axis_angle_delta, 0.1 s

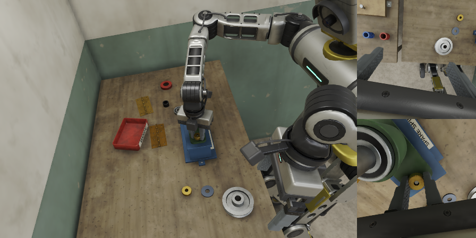R 439 -101 893, 0 -3 -100, -83 55 -2, 24. L 387 310 1168, 27 -7 -96, -26 -97 0, 110. Base. Camera 543 540 1648, -5 -70 -71, -97 21 -14

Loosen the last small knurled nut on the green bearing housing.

right position: 0.1 0.1 0.0; rotation: 0.01 0.01 -1.00 0.5; gripper: 3.5
left position: 0.0 0.0 0.0
base: 0.0 0.0 0.0
